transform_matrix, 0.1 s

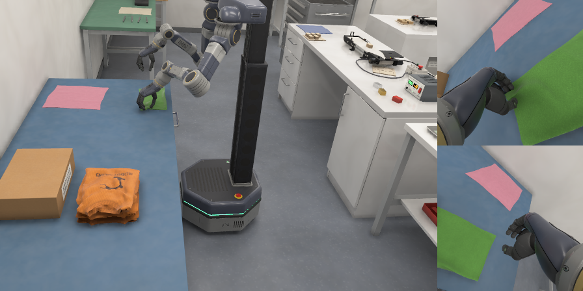R 454 -141 923, 0 0 -100, 100 -1 0, 25, tips 15 27 124, 21 67 125, 4 67 125, -13 67 122, -28 69 109. L 448 114 815, 0 0 -100, -100 1 0, 24, tips 15 -29 123, 21 -67 125, 4 -69 125, -12 -66 121, -28 -68 110. Base. Camera 432 1989 1727, -17 -84 -52, -99 15 7
right matrix: 0.009 1.000 0.002 0.454 1.000 -0.009 -0.001 -0.141 -0.001 0.002 -1.000 0.923; gripper: 0.025; thumb: 0.015 0.027 0.124; index: 0.021 0.067 0.125; middle: 0.004 0.067 0.125; ring: -0.013 0.067 0.122; little: -0.028 0.069 0.109
left matrix: -0.008 -1.000 -0.003 0.448 -1.000 0.008 0.004 0.114 -0.004 0.003 -1.000 0.815; gripper: 0.024; thumb: 0.015 -0.029 0.123; index: 0.021 -0.067 0.125; middle: 0.004 -0.069 0.125; ring: -0.012 -0.066 0.121; little: -0.028 -0.068 0.110
base: 0.000 0.000 0.000

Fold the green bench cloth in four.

right matrix: 0.009 1.000 0.002 0.455 1.000 -0.009 -0.001 -0.141 -0.001 0.002 -1.000 0.922; middle: 0.004 0.066 0.125; little: -0.028 0.070 0.109
left matrix: -0.008 -1.000 -0.002 0.449 -1.000 0.008 0.003 0.114 -0.003 0.002 -1.000 0.815; gripper: 0.000; thumb: 0.017 -0.053 0.115; index: 0.021 -0.055 0.121; middle: 0.004 -0.062 0.122; ring: -0.012 -0.064 0.121; little: -0.028 -0.066 0.110
